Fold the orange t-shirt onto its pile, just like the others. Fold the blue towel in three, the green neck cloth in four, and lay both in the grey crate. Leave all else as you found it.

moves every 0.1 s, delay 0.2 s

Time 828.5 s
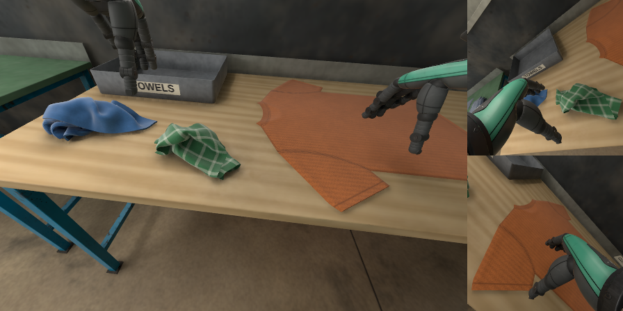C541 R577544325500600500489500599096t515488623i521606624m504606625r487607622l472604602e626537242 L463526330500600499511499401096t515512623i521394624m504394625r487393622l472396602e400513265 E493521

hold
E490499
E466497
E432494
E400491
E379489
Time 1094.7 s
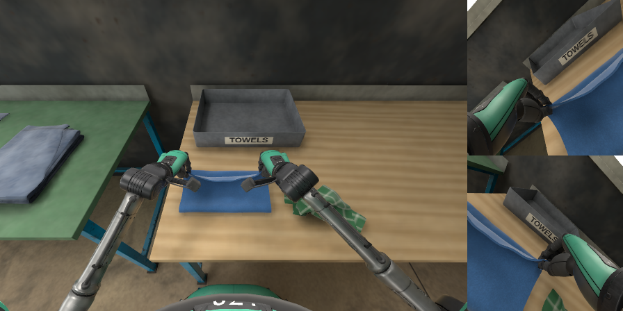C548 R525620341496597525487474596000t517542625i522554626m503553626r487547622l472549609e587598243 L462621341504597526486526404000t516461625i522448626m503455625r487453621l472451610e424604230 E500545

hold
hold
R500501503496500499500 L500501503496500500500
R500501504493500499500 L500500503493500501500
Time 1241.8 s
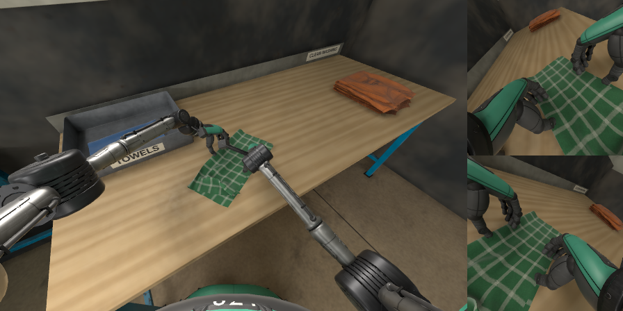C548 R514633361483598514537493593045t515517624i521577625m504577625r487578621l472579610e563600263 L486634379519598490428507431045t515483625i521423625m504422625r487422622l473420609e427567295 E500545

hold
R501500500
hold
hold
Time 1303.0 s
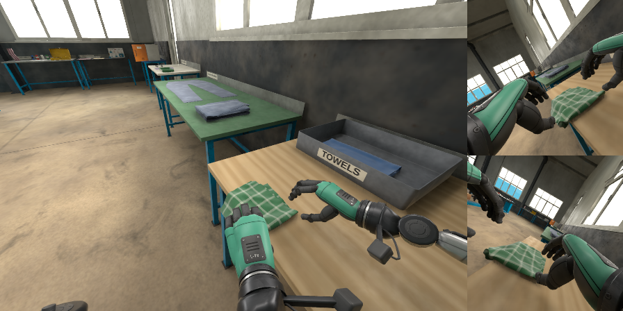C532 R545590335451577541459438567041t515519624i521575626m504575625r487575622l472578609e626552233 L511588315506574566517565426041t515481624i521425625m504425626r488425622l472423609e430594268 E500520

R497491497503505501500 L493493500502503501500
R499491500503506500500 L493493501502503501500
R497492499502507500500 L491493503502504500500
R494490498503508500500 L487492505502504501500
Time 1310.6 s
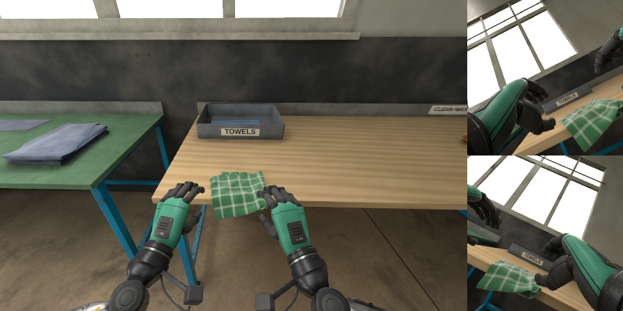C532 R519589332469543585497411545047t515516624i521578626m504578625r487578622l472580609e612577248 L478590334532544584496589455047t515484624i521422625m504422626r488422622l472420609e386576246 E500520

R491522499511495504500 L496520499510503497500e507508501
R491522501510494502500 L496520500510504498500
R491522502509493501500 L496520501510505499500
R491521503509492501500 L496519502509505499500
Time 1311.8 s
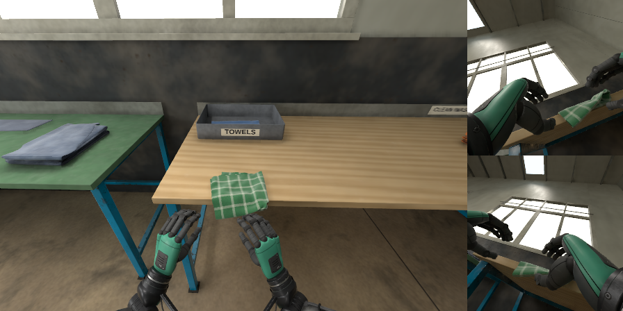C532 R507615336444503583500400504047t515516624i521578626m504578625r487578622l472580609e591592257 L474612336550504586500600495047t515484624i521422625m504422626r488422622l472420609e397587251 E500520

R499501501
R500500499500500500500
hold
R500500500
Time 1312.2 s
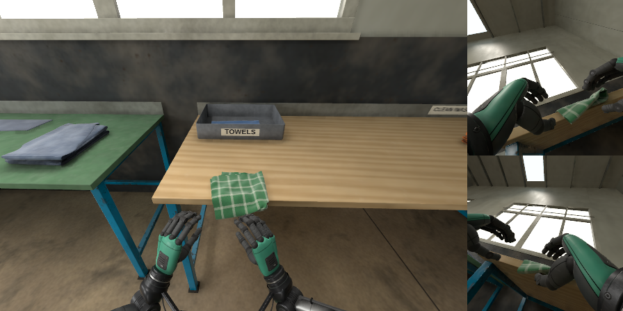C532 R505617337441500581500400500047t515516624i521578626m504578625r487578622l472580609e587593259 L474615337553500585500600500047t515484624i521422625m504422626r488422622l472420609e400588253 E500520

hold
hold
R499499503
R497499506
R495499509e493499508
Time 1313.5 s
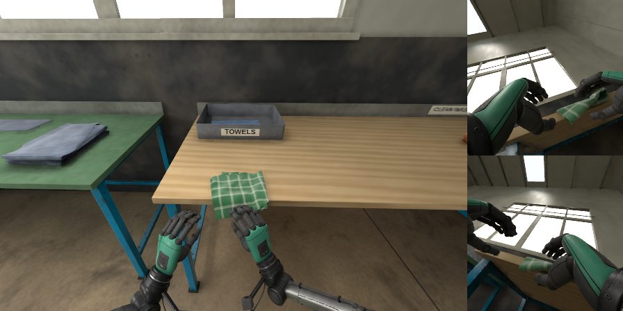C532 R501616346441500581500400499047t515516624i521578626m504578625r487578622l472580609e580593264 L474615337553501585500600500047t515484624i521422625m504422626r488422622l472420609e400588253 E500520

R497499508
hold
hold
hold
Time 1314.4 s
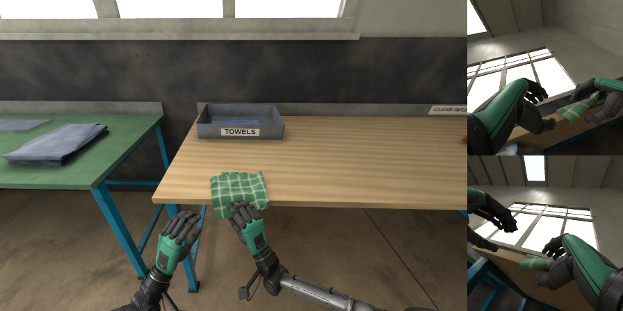C532 R499616351441500581500400500043t515518624i521576626m504576625r487577622l472579609e577593266 L474615337553501585500600500047t515484624i521422625m504422626r488422622l472420609e400588253 E500520

R500496498t500504500i500494500m500495500r500495500l500496500
R500496498i500494500m500495500r500495500l500495500
R500496498t500504500i500494500m500495500r500495500l500495500
R500496498t500504500i500494500m500495500r500495500l500495500
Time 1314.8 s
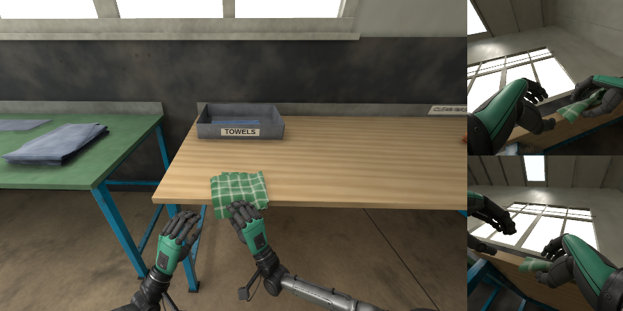C532 R499614350441500581500400500032t515522624i521569626m504570625r487571622l472574609e578592266 L474615337553501585500600500047t515484624i521422625m504422626r488422622l472420609e400588253 E500520

R500496498t500504500i500494500m500495500r500495500l501494500
R500496497t500504500i500494500m500495500r500495500l501494500
R500496497t500504500i500494500m500495500r500495500l500494500
R500496498t500504500i500493500m500495500r500495500l500494500
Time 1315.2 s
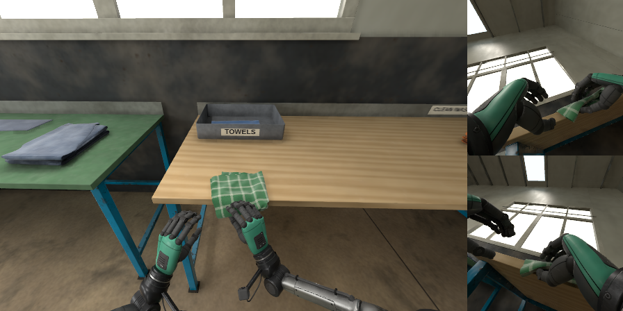C532 R499613349441500581500400500021t515527624i521561626m504564625r487564622l472567609e580592266 L474615337553501585500600500047t515484624i521422625m504422626r488422622l472420609e400588253 E500520

R500496498t500504500i500493499m500495500r500494500l500494500
R500496498t500505500i500493499m500495500r500494500l500494500
R500496498t500505500i500494499m500495500r500494500l500494500
R500496498t500505500m500495500r500494500l500494500
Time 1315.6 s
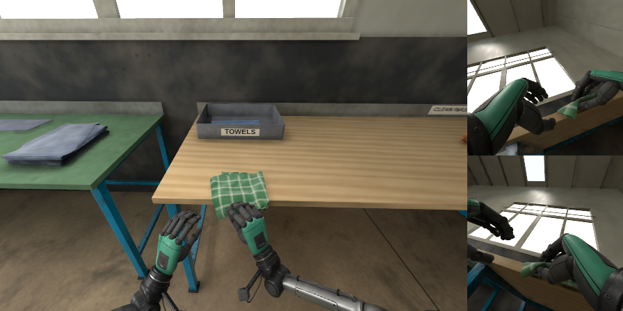C532 R499611348441500581500400500009t515531624i521553626m504557625r487558622l472559610e581592265 L474615337553501585500600500047t515484624i521422625m504422626r488422622l472420609e400588253 E500520

Rt500505500i500497499m500494500r500494500l500494500
Rt500506500m500494500r500495500
Rt500507499
Rt500507499
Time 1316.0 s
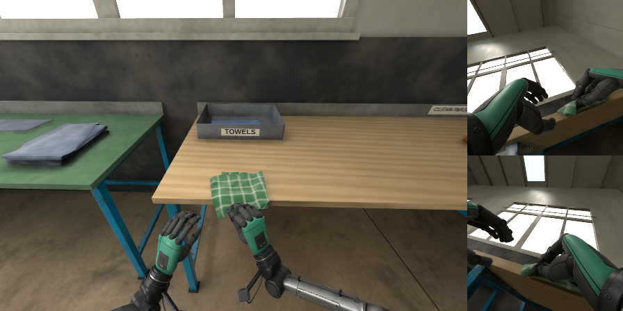C532 R499610348441500581500400500000t515535625i521549625m504551626r487550622l472552610e582591265 L474615337553501585500600500047t515484624i521422625m504422626r488422622l472420609e400588253 E500520

Rt501518494i498490496m501495497
Rt503531486i497483492m501491495
Rt505541478i497477488m501488493
hold
hold
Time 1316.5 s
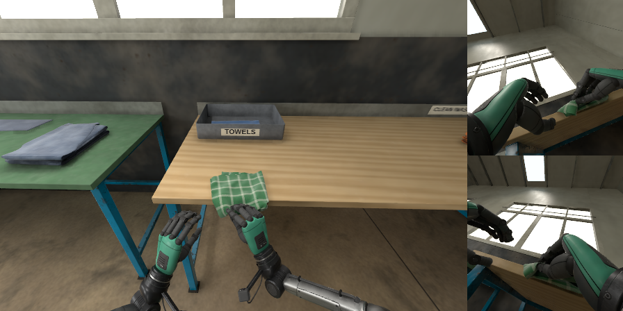C532 R499610348441500581500400500000t515538625i522549625m504547626r487547622l472550610e582591265 L474615337553501585500600500047t515484624i521422625m504422626r488422622l472420609e400588253 E500520

hold
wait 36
R500497500499500500500
R500494501e504496503
R500492503499501500500
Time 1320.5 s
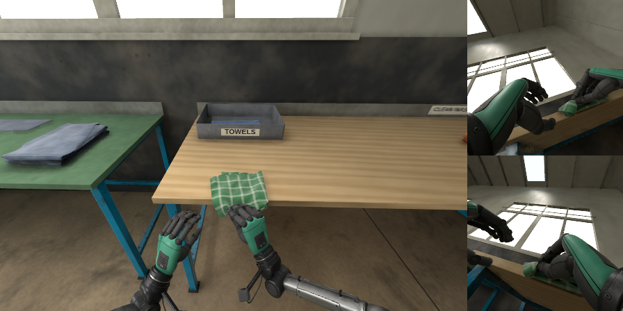C532 R499610348441500581500400500000t515539625i521549625m506548626r487547622l472550610e582591265 L474615337553501585500600500047t515484624i521422625m504422626r488422622l472420609e400588253 E500520

R500493504498501500500
R500493505
R501493505499501500500
R501495506498501500500
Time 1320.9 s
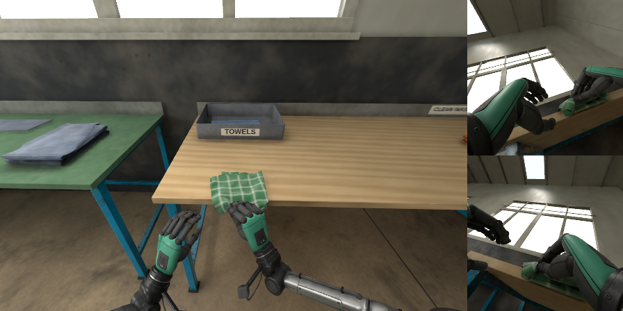C532 R499607349442502581500400502000t515539625i521549625m506548626r487547622l472550610e584590265 L474615337553501585500600500047t515484624i521422625m504422626r488422622l472420609e400588252 E500520

R501497507498502500500
R501498507498502500500
R501499507498502500500
R502498506
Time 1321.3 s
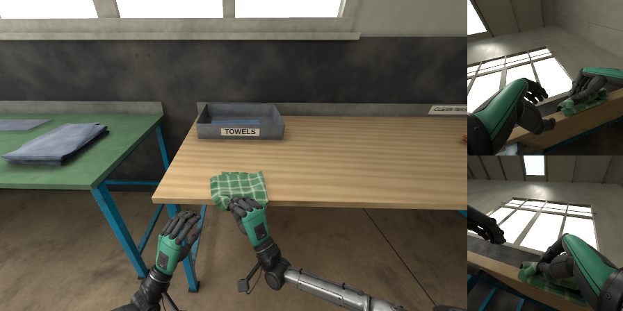C532 R500605352443504582500400504000t515539625i521549625m506548626r487547622l472550610e584589266 L474615337553501585500600500047t515484624i521422625m504422626r488422622l472420609e400588253 E500520

R502499505499501500500
R501499503499501500500
hold
R499500500
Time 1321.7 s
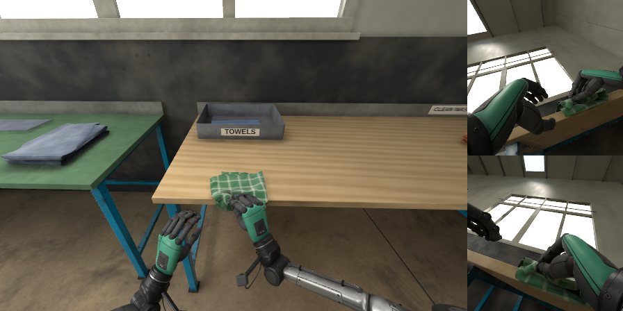C532 R500605354445506583500400507000t515539625i521549625m506548626r487547622l472550610e584589266 L474615337553501585500600500047t515484624i521422625m504422626r488422622l472420609e400588252 E500520

hold
Lt500503500i500498500m500498499r500498500l500498500
R500499500 L501498503t500508500i500492500m500492499r500492500l500492500
R500498500500499500500 L503497505499501500500t500513500i500487500m500487500r500487500l500488499
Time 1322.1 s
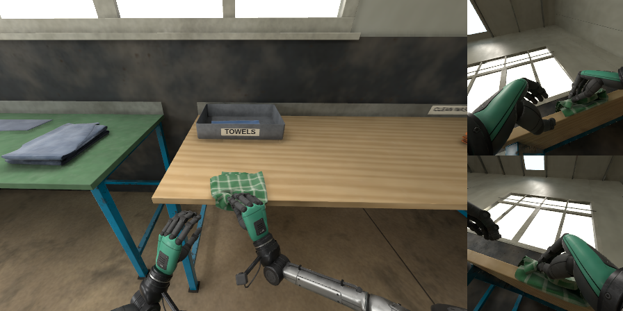C532 R500605355445506583500400507000t515539625i521549625m506548626r487547622l472550610e584589266 L474615337553501585500600500047t515484624i521422625m504422626r488422622l472419609e400588252 E500520

R499497500 L505497507497502499500t501513500i500487500m500487500r500487500l500489498
R499497500500499500500 L506497508496502499500
R499497500500499500500 L507496510497502500500t500504500r500496500l500497499
R499497500500498500500 L507495510497502500500
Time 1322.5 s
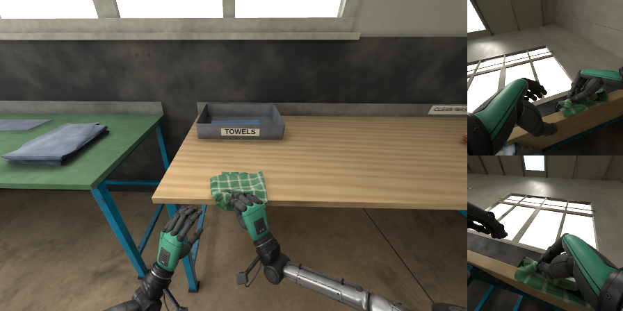C532 R500604355444506583500400507000t515539625i521549625m506548626r487547622l472550610e584589266 L475614339554502584500600498072t515496624i521409625m504409625r488409622l472407608e400588254 E500520

R498497500 L508496511496502500500
R498497501500498500500 L508496511496502500500
R498496501 L508496512496502500500
R499496500500498500500 L509496512495502500500
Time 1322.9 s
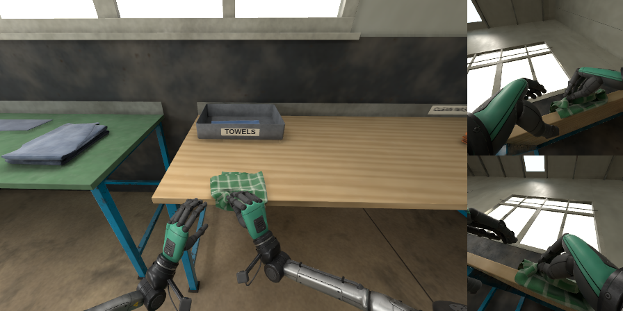C532 R499603355442506582500400507000t515539625i521549625m506548626r487547622l472550610e584588267 L479612344557507582500600491079t515501624i521406625m504406625r487405622l472404607e401587257 E500520

R498496500500498501500 L509496512495502500500
R498497500500498501500 L509496512496502500500
R498497500 L508497512
R498497500500499500500 L509497511499501500500
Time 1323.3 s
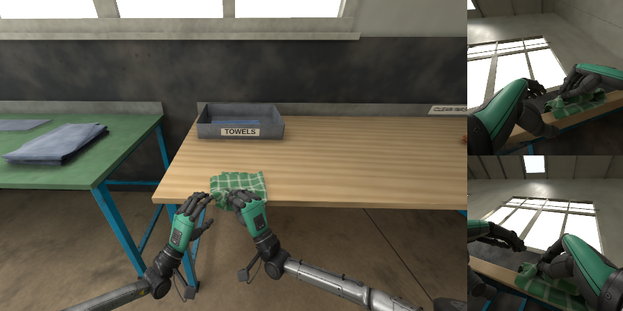C532 R498602355440506580500400507000t515539625i521549625m506548626r487547622l472550610e585588268 L482611349559512580500599485079t515501624i521406625m504406625r487405622l472404607e402586259 E500520

R497497500500498500500 L509497511
R497497500 L508498510
R498498500500499500500 L508498509
R498497500501499500500 L507498508
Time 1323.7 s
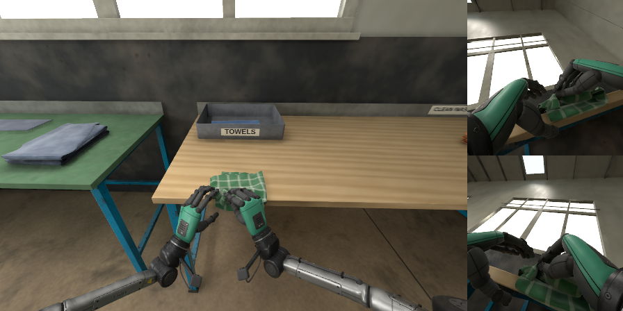C532 R497600355438506579500400507000t515539625i521549625m506548626r487547622l472550610e584587268 L486610354560513579500599483079t515501624i521406625m504406625r487405622l472404607e406587262 E500520

L506499507
R499498500500499500500 L505500506
R499499500
L501499501
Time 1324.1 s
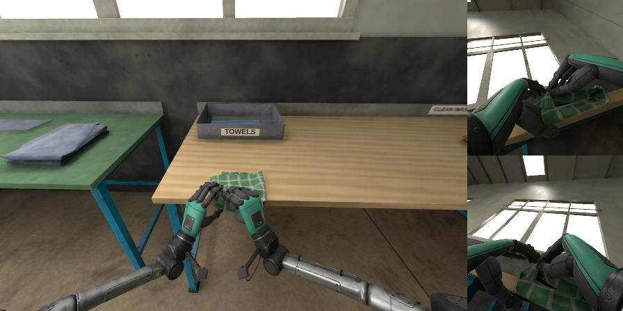C532 R496599355437505578500400507000t515539625i521549625m506548626r487547622l472550610e584587269 L489610358560513579500599483079t515501624i521406625m504406625r487405622l472404607e409587265 E500520

hold
hold
R500501499500500502500
R500503499500499504500
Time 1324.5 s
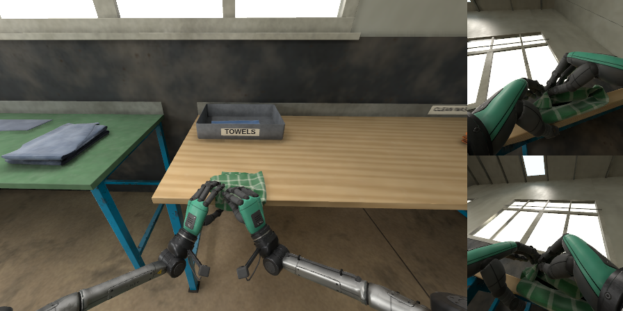C532 R496599355437505577500400507000t515539625i521549625m506548626r487547622l472550610e584587269 L490609359560513579500599483079t515501624i521406625m504406625r487405622l472404607e410587265 E500520

R501504499500499505500
R501505499500498506500
R501506500500498506500
R500506499501498507500
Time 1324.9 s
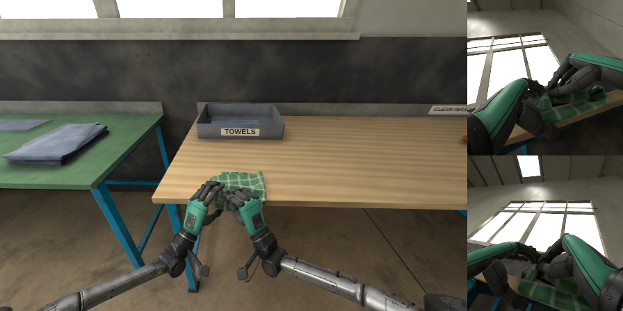C532 R496601355435500576507401507000t515539625i521549625m506548626r487547622l472550610e582588269 L490609358560513579500599483079t515501624i521406625m504406625r487405622l472404607e410587265 E500520

R501505499501499507500
R500505499500499506500
R501504499500499505500
R500503499500499504500
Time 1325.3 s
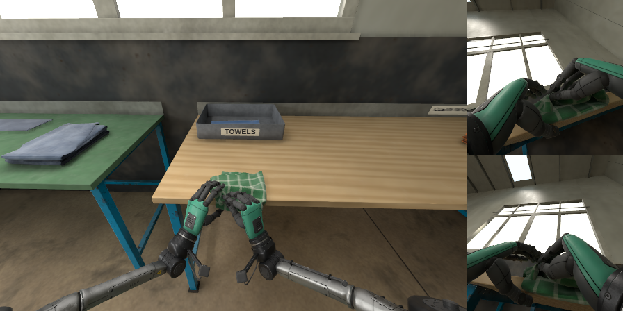C532 R497603354434494575516401506000t515539625i521549625m506548626r487547622l472550610e578590269 L490610358560513579500599483079t515501624i521406625m504406625r487405622l472404607e410587265 E500520

R500502499500499503500
hold
R500500500
hold
